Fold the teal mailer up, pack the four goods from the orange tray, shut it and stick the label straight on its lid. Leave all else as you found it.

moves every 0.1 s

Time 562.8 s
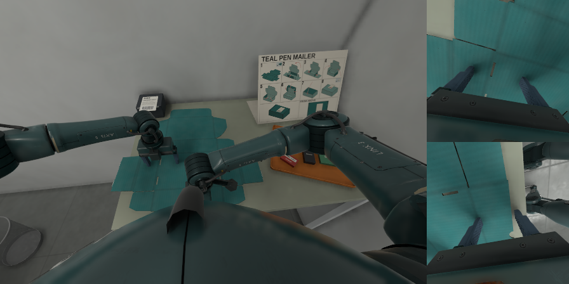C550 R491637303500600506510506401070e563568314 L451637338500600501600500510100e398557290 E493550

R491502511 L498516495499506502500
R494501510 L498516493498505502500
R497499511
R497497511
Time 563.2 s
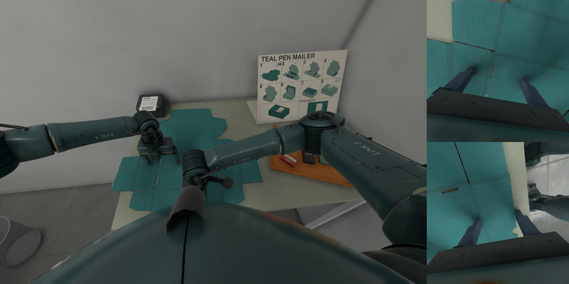C550 R489637304500600504508504400072e561568314 L451637338500600502600500506099e398557290 E493550

R497491512
R497485512
R497481515
R497482514
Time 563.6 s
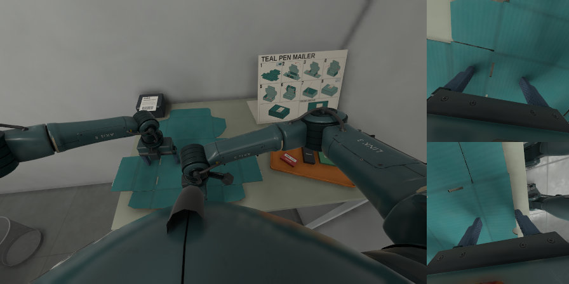C550 R489632306500600504508504400072e562565315 L451637338500600502600500506100e398557290 E493550

R498494504
R500510486501501500500
R500518485
R500518493
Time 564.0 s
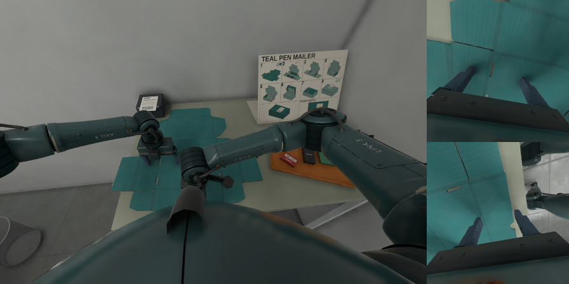C550 R489634303500600507506507400070e561567315 L451637338500600502600500506100e398557290 E493550

R500512505
R499503514
R499494514
R499487512501499500500
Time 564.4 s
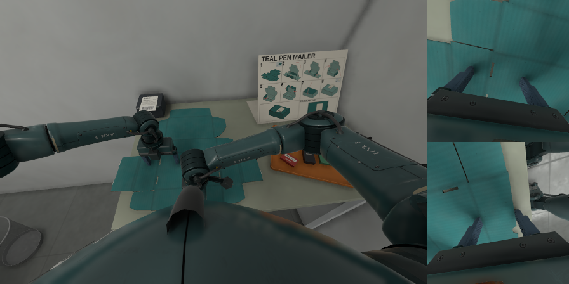C550 R489636305500600505507505400072e561567315 L451637338500600502600500506100e398557290 E493550

R497480515504493501500e500482507
R493475518508484502500
R490475516510470503500
R488477516510459504500
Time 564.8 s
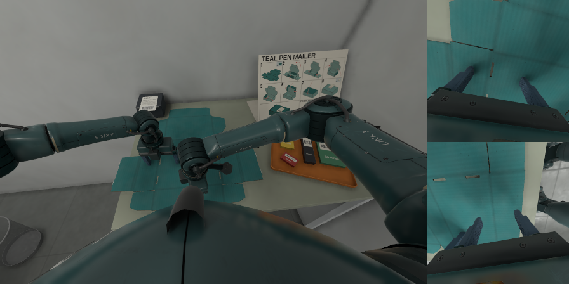C550 R486626310495599514530515406070e561559317 L451637338500600502600500506100e398556290 E493550

R490481520509452505500 L498515494498502502500
R491486521507450506500 L498515495498501502500
R494497520504451505500
R497507518501453503496
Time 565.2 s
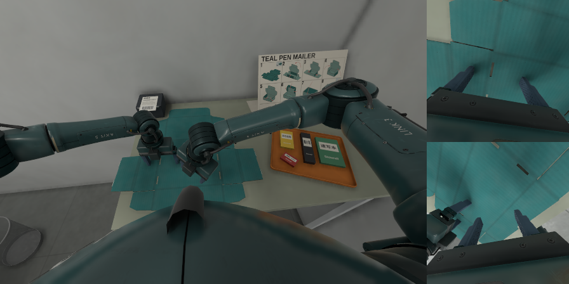C550 R483620319476596514583528451070e568551319 L451637338500600502600500506100e398556290 E493550

R500515515500455502500
R503520510500457501489
R506521506500466500500
R506517504500477500489
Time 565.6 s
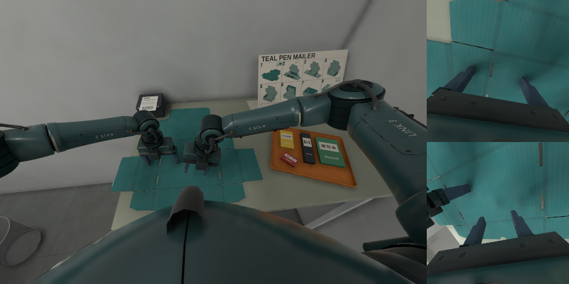C550 R484627323471596498595529506055e571552318 L451637338500600502600500506100e398556290 E493550

R506512504500488500500
R506507502500495500500
R504497498500498499500
R502487493500499498500
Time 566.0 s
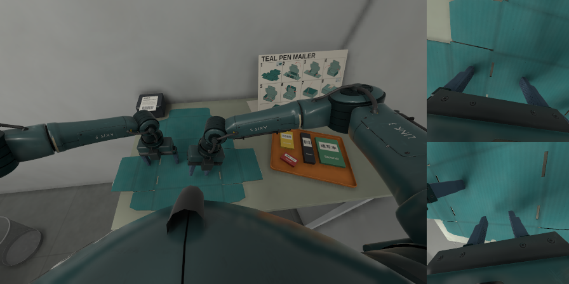C550 R486630323472596495594529518046e572553317 L451637338500600502600500506100e398556290 E493550

R503480486 L498514496
R505479478 L498514496498500502500
R508483474 L498514497
R510492473500501498460
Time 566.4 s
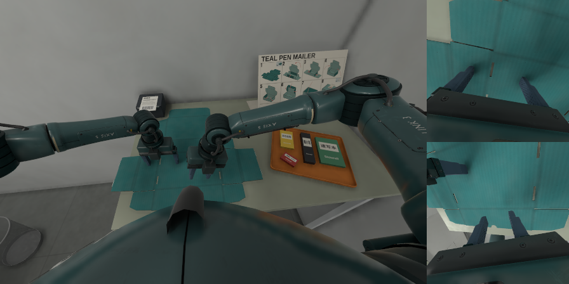C550 R489621314473596495594528518046e576548317 L451637338500600501600500506100e398557290 E493550

R516505476501504490460
R522516480502508481460e479494506
R529523482502508480467
R534524485502506486500
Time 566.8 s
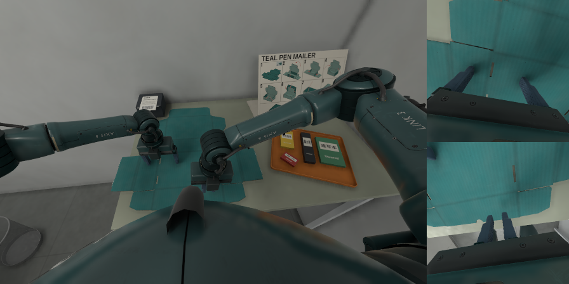C550 R498626305493600499599507509015e571546319 L451636338500600501600500506100e398556290 E493550

R537523490503503493500
R536519496505501498500
R528513500504500499500
R516508501503500500500
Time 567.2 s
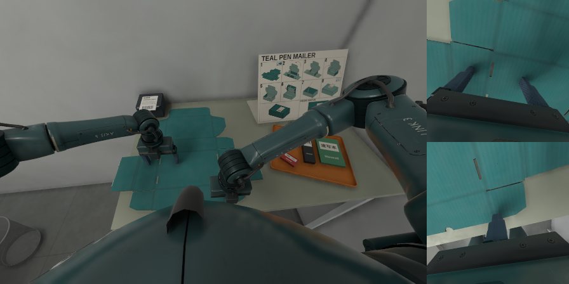C550 R513634302500600506600500506000e579549316 L451636338500600501600500506100e398556290 E493550

R507504501
R503502501
hold
hold
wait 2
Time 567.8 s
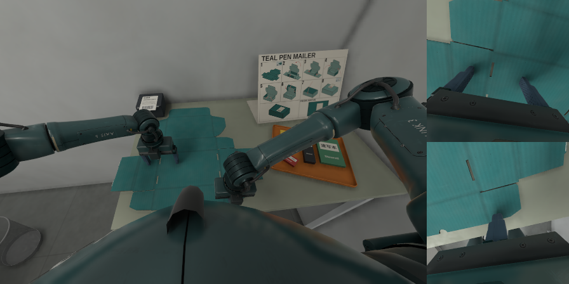C550 R515634302499600507600500506000e581549316 L451636338500600501600500506100e398556290 E493550

hold
R499501503
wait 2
R500501501
hold
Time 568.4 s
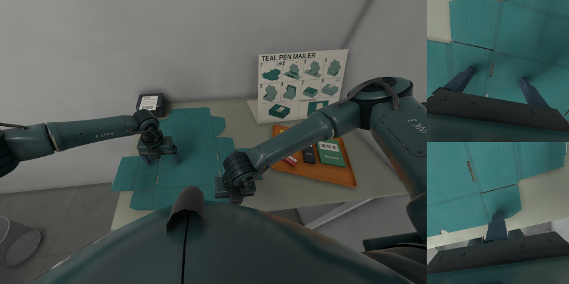C550 R515635302499600507600500506000e581549316 L451636338500600501600500506100e398556290 E493550

R499501501500502500540
R494495502500510500540
R487489503500521501540
R482491504500530502540
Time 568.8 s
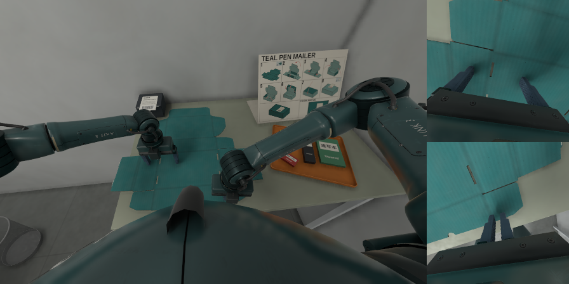C550 R512632302500600507600501491016e579550316 L451636338500600501600500506100e398556290 E493550

R479497504500534503540
R478500504499535503540
R478500504500536503540
R478500504500536502540
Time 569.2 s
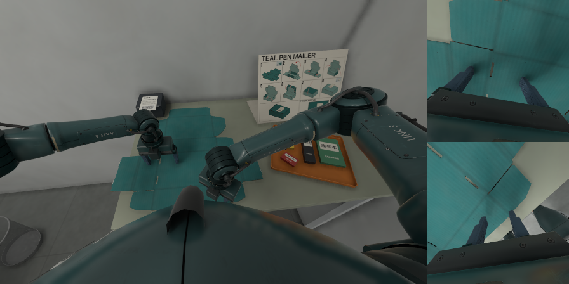C550 R503631304499600507582505442052e573555317 L451636338500600501600500506100e398556290 E493550

R478501504500536503538e482511500
R478501504500536503500
R478500504500536503500
R479500504500536503500
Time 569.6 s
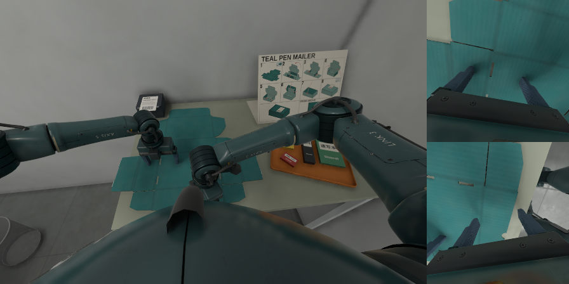C550 R494631305499600507540507409088e565561316 L451637338500600501600500506100e398557290 E493550

R480501505500534502500
R486508503500523501500
R494515502
R499515501
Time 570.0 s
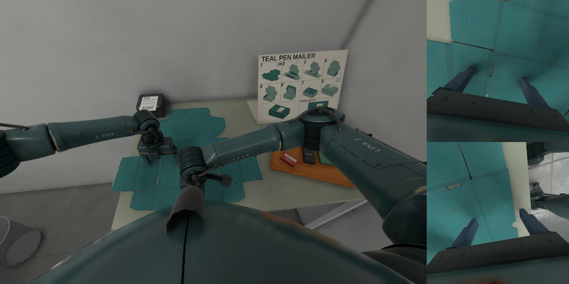C550 R488634306500600508507508401090e560566315 L451637338500600501600500506100e398557290 E493550

R500510501
R500506501
hold
hold
hold
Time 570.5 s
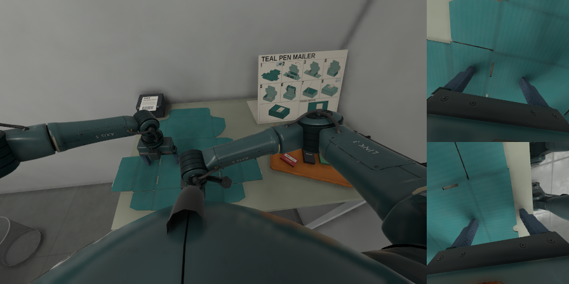C550 R488636306500600507508507401090e560567315 L451637338500600501600500506100e398557290 E493550

hold
R499502506 L498515497499499502500
R498501510 L498516497
R498501513 L499516496498500502500
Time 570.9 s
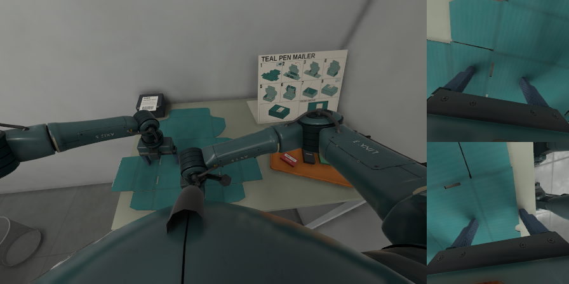C550 R488636308500600507508507401091e560567315 L451637339500600501600500506100e398557290 E493550

R499501512 L499516495
R499500510
R499496511
R499488511 L499517494498501502500
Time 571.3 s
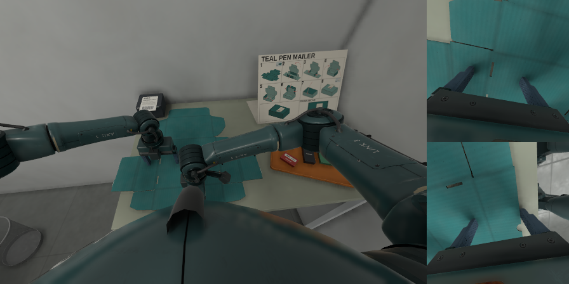C550 R488635309500600506509506401092e560566315 L451637339500600502600500506100e398557290 E493550

R498481513
R498479516
R497482516 L499516494
R498494504 L499516494498501502500
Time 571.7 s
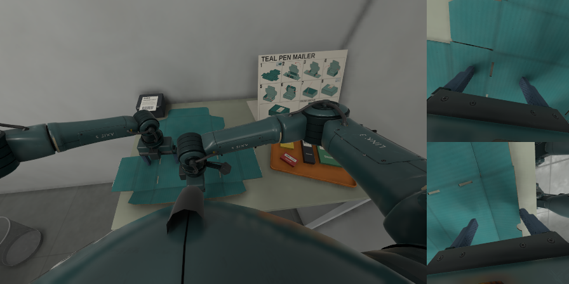C550 R488628311500600506509506401092e561562317 L451637339500600502600500507100e398557290 E493550

R499508490 L499516495498500502500
R501518485
R501520490
R500515496 L498515496
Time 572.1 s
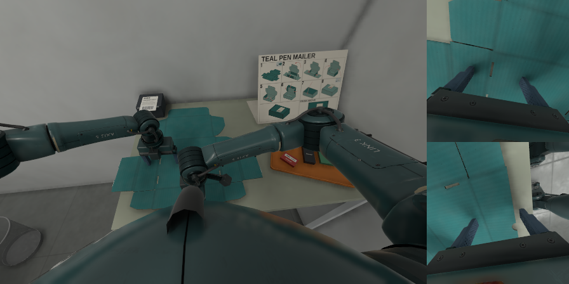C550 R488635306500600508508508401090e560566315 L451637339500600502600500507100e398557290 E493550

R500509500
hold
hold
hold
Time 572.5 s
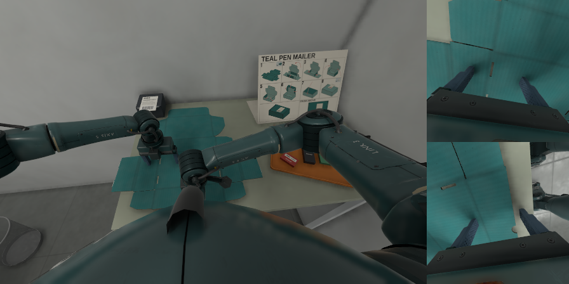C550 R488636306500600508508508401090e560567315 L451637339500600501600500507100e398557290 E493550

R502500502503499501480 L499516495
R504499503506498501500 L499516494
R503499506505499501500
R502498510503500500500
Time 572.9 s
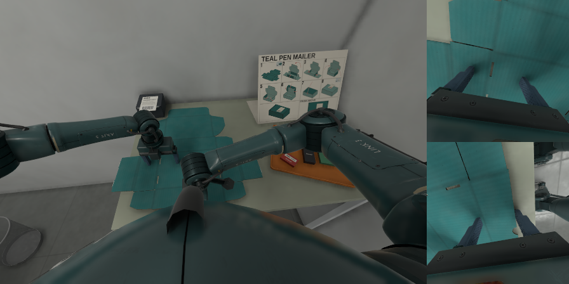C550 R489636307498599514510514401071e561566315 L451637339500600502600500507099e398557290 E493550

R501493512503500500500
R499488513504499500500
R496482515504495500500
R493478518504487501500
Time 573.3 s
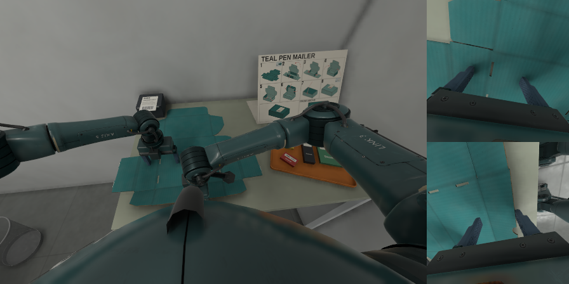C550 R489630309498599516516517403072e562563316 L451637339500600502600500508099e398557290 E493550

R489478521504471502500
R486479523504457502500
R487483525505450503500
R489488526506449506500
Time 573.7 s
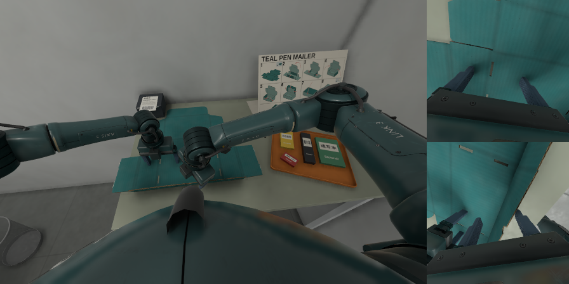C550 R484621317483597516568523431071e565554319 L451637339500600502600500508099e398557290 E493550

R493497524505450506500 L498515494497501502500
R496506522503451504495 L498515495497500502500
R500515518501453502500
R504520514501456501487 L498514495498500502500
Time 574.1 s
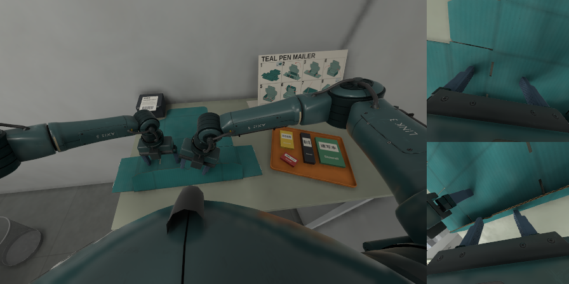C550 R483624324471596502595529491061e570551318 L451637339500600501600500508099e398557290 E493550

R506521510501466501500
R506519508500477500489
R507519509501487500500
R505517509501493501500
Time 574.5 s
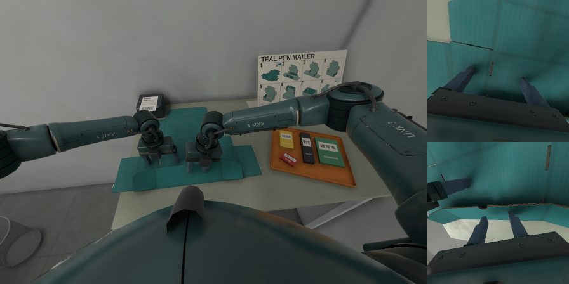C549 R485627325471596494594529519044e571553318 L451637339500600502600500508099e398557291 E493550

R505509505501497499500
R506499501501499498500
R508490491
R510483481501500499500
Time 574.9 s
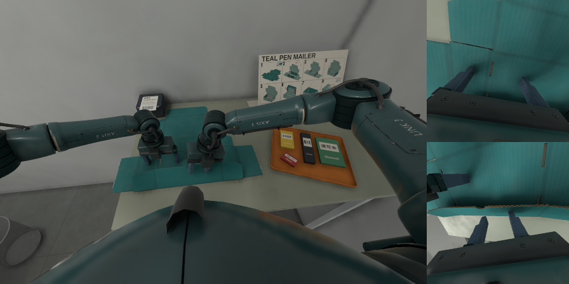C550 R487624321473596494594528521046e573551318 L451637339500600501600500508099e398557290 E493550

R511485475 L498514496
R512492474500500498460e510490499 L498513497498499502500
R517504477501504490460
R523516480503508481460
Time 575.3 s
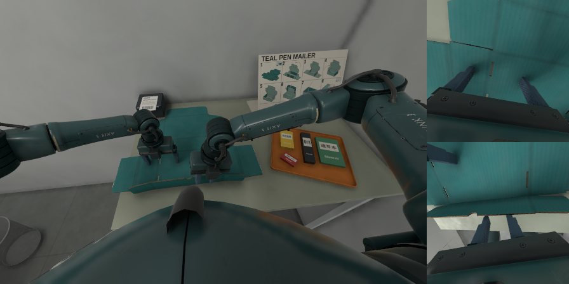C550 R494622310482598497597518517031e575547318 L451637339500600501600500508099e398557290 E493550

R529523483503508481465
R535524485502506486500
R537522491503504493500
R536518497505501497500
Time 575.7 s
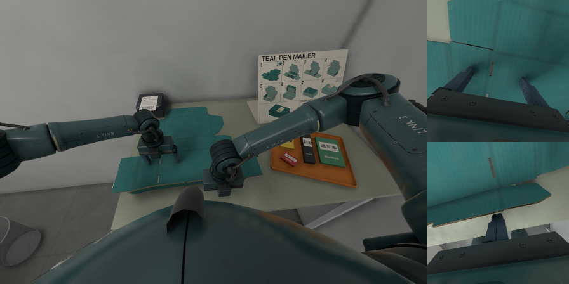C550 R508632305499600503600500509000e575548318 L451637339500600501600500508099e398557290 E493550

R528513500505500500500
R517508501503500500500
R508505501501500500500
hold
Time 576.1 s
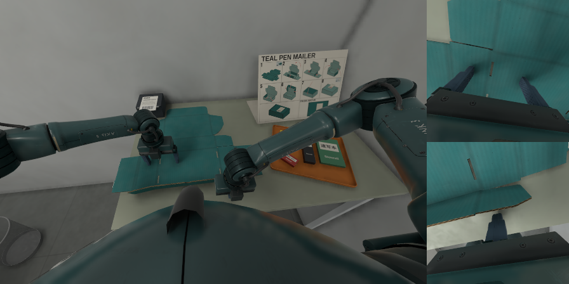C550 R515635305499600507600500509000e582549315 L451637339500600501600500508099e398557290 E493550

hold
R500501502
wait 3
R501500508500498500500
R504500515500497501500
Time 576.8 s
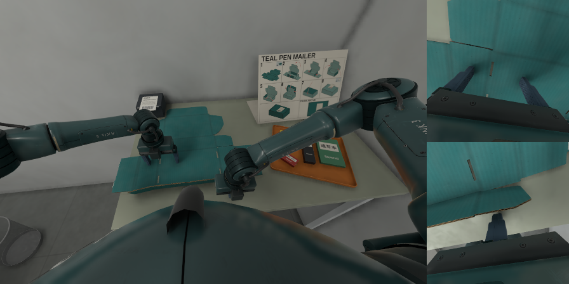C550 R515635306499600507599500511000e583549315 L451637339500600501600500508099e398557290 E493550

R512501524501498505500
R518501530501499509500
R515501534500499511500
R506501536499499511500e522493489
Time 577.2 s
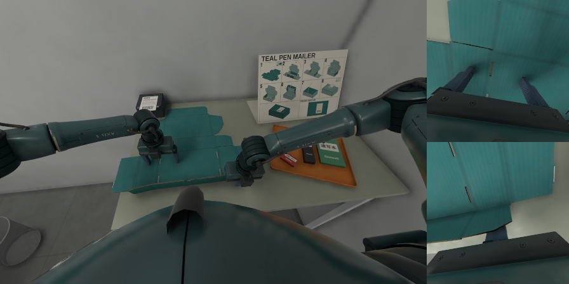C550 R521635317488599508599511513000e594546310 L451637339500600501600500508099e398557290 E493550

R495501535499499507500
R486501533498500502500
R474501527495500499500
R466501520492500498500
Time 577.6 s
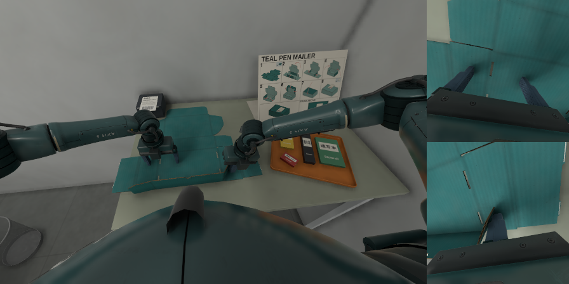C550 R516635331482598504598517513000e590546312 L451637339500600501600500508099e398557290 E493550

R463501510490500497500
R466501500490500495500
R470500490494500494500
R475501484499500495500
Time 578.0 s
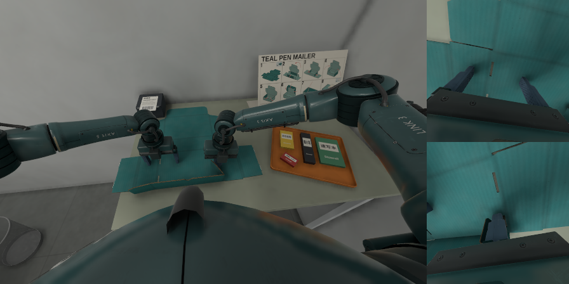C550 R502635331489599491599512511000e573549318 L451637339500600501600500508099e398557290 E493550

R482501484501500496500
R489501486501500497500
R495500491500500498500
R500500499500500498500
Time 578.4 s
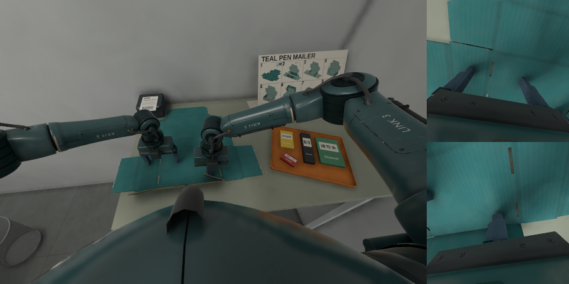C550 R496635325494600493599507511000e567548319 L451637339500600501600500508099e399557290 E493550

R510497523504499496500
R522494546507499494500
R531494556506500496500e510488500
R535497554
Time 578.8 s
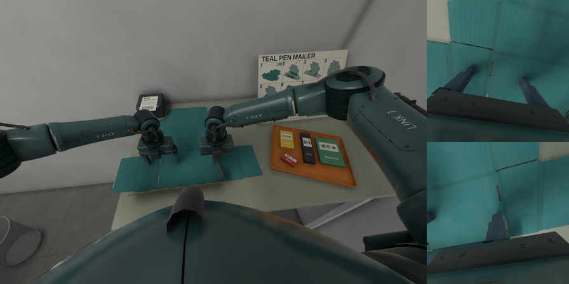C550 R504633340500600500599500512000e568545319 L451637339500600501600500508099e398557290 E493550

R537499553
R536501551
R533501547
R528501540
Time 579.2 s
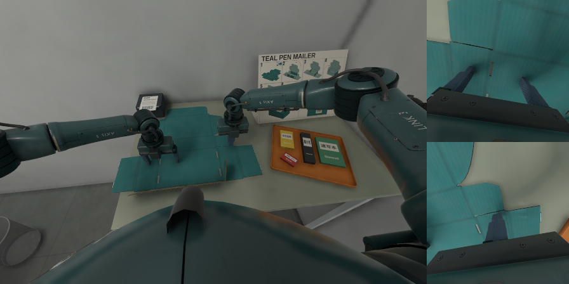C550 R520632361500600500599500512000e573546318 L451637339500600501600500508099e398557290 E493550

R519502528
R511502518
R505501509
R501501504
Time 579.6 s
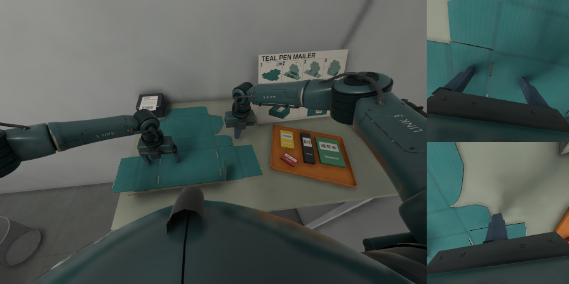C550 R526632370500600500599500512000e572548318 L451637339500600501600500508099e398557290 E493550

hold
hold
hold
hold
R498509501
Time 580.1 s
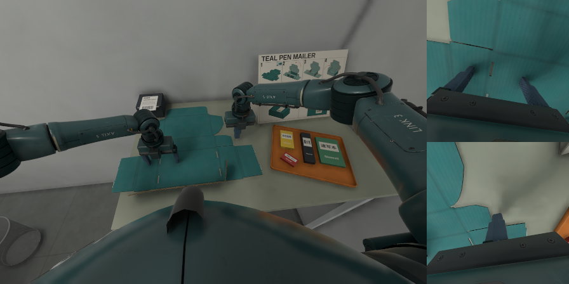C550 R526632370500600501599500512000e572548318 L451637339500600501600500508099e398557290 E493550

R497516501
R497516500
R497511501
R494506501
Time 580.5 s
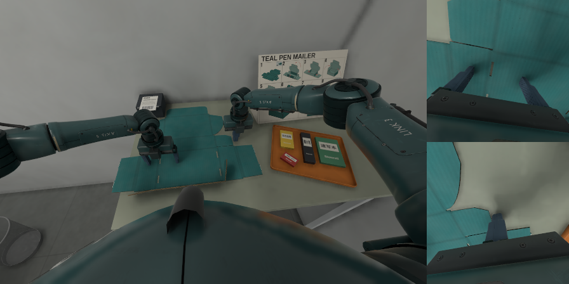C550 R525637370500600501599500512000e569551319 L451637339500600501600500508099e398557291 E493550

R491505500
R490504500
R491503499
R494499500
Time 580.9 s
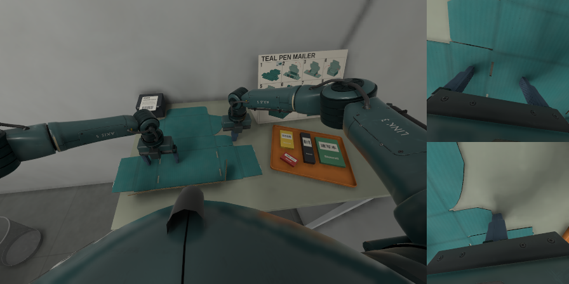C550 R524637370501600501599499512000e568551319 L451637339500600501600500508099e398557290 E493550

R494494500
R493487499
R491482499
R488480499
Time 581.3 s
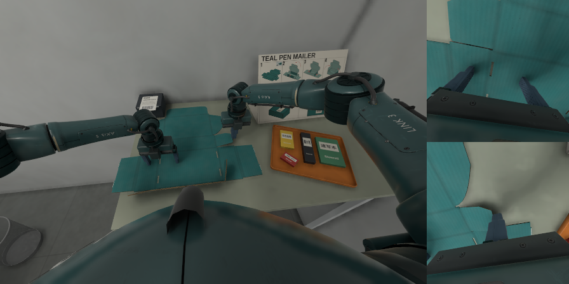C550 R522631370501600501599499512000e569548319 L451637339500600501600500508099e398557290 E493550

R484479498
R478480498499500501500
R473483497
R467489496
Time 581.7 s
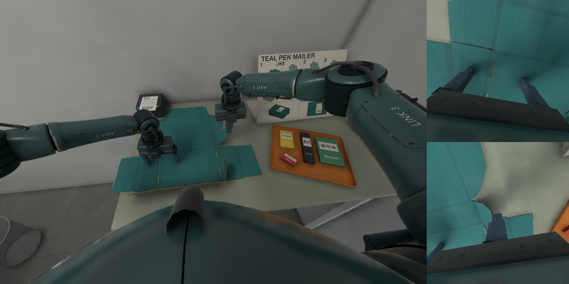C550 R515621369501600501599499512000e566544320 L451637339500600501600500509099e398557291 E493550

R463497495
R461504495
R463506497
R466513497
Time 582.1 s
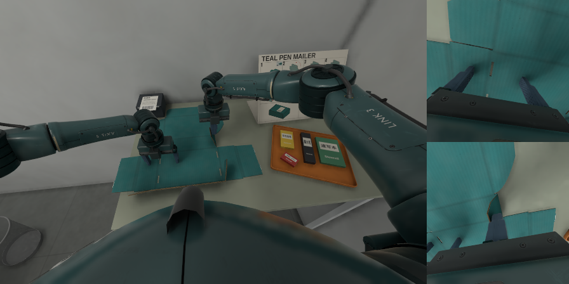C550 R499623367500600500599500512000e554545320 L451636339500600501600500509099e398557290 E493550

R471519498
R478522498
R485522499
R491518500
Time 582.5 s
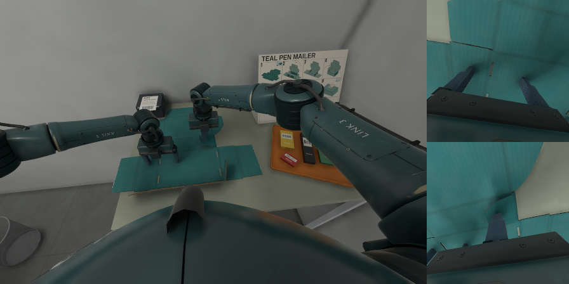C550 R491632366500600500599500512000e543551318 L451637339500600501600500509099e398557290 E493550

R496511500500500500540 L498510497499499502460
R504499497500500500540 L499495497499498501460
R511488492500500500540 L499477494499497500460
R515483487500500500540e528479507 L499463487500497500460
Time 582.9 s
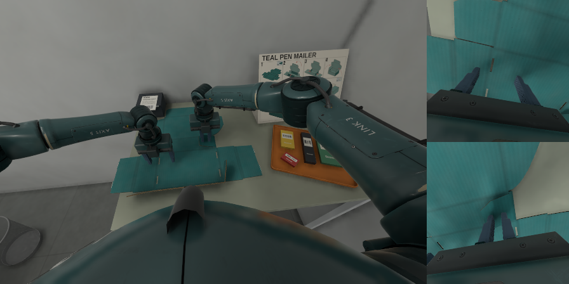C550 R493629363500600500599500512021e547550318 L451630336500600500599500511072e397554289 E493550

R516486483500500500540 L499463476500498500460
R515495480500500500540 L497470468500499500460
R513502478500500500540 L496475464499500500460
R512505477499500500540 L497478461499500500460
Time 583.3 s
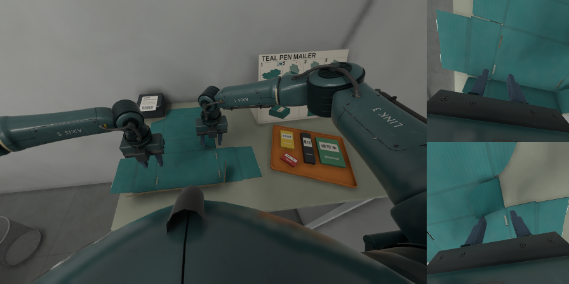C550 R499628354500600501599500512057e558544320 L450618322500600500599500512036e388548283 E493550

R510507477499500500540 L497481460500500500460e483488483
R508508476500500500539 L498490458
R506508475 L499498457
R504508475 L499506455
